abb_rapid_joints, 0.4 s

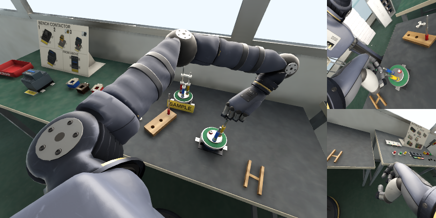R joints 26 132 -48 131 135 -19 -6, 360 -400 241, 0 26 -97, 100 0 0, 11, tips 17 28 106, 18 66 108, 6 43 74, -10 40 66, -21 39 59. L joints 99 21 -107 69 124 -111 -145, 510 154 197, -1 0 -100, 98 -22 -1, 0, tips 19 -37 106, 19 -53 108, 7 -45 62, -10 -43 56, -22 -42 51. Torso joints 675. Base. Head 50 47. Camera 102 60 606, 44 52 -73, 76 -65 0
T_ROB_R: MoveAbsJ [25.7,131.8,-47.7,130.6,134.9,-19.3,-6.2], vmax, fine, tool0;
T_ROB_R: g_MoveTo 11.1;
T_ROB_R: Set_thumb [16.7,28.5,105.8];
T_ROB_R: Set_index [17.6,65.7,107.6];
T_ROB_R: Set_middle [6.3,43.3,74.2];
T_ROB_R: Set_ring [-9.8,39.7,65.8];
T_ROB_R: Set_little [-21.3,39.0,59.2];
T_ROB_L: MoveAbsJ [99.3,20.5,-107.4,68.8,124.3,-111.3,-144.9], vmax, fine, tool0;
T_ROB_L: g_MoveTo 0.0;
T_ROB_L: Set_thumb [19.1,-37.4,105.7];
T_ROB_L: Set_index [18.9,-53.3,107.8];
T_ROB_L: Set_middle [6.7,-45.1,62.2];
T_ROB_L: Set_ring [-9.8,-42.7,55.9];
T_ROB_L: Set_little [-21.8,-41.8,50.9];
Set_torso [674.6];
Set_base [0.0,0.0,0.0];
Set_head [49.6,46.9];

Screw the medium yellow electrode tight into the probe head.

T_ROB_R: MoveAbsJ [26.0,132.0,-47.5,130.7,135.1,-19.6,-6.1], vmax, fine, tool0;
T_ROB_R: g_MoveTo 10.9;
T_ROB_R: Set_thumb [16.9,28.6,105.8];
T_ROB_R: Set_index [17.5,66.0,107.5];
T_ROB_R: Set_middle [6.3,43.4,74.3];
T_ROB_R: Set_ring [-9.8,39.8,65.1];
T_ROB_R: Set_little [-21.1,38.9,59.2];
T_ROB_L: MoveAbsJ [99.2,26.5,-107.1,69.3,133.6,-101.2,-121.7], vmax, fine, tool0;
T_ROB_L: g_MoveTo 1.1;
T_ROB_L: Set_thumb [18.9,-33.7,106.8];
T_ROB_L: Set_index [18.6,-56.3,108.1];
T_ROB_L: Set_middle [6.7,-44.4,63.0];
T_ROB_L: Set_ring [-9.9,-43.0,55.7];
T_ROB_L: Set_little [-21.4,-41.8,50.9];
Set_torso [672.6];
Set_base [0.1,-0.1,0.0];
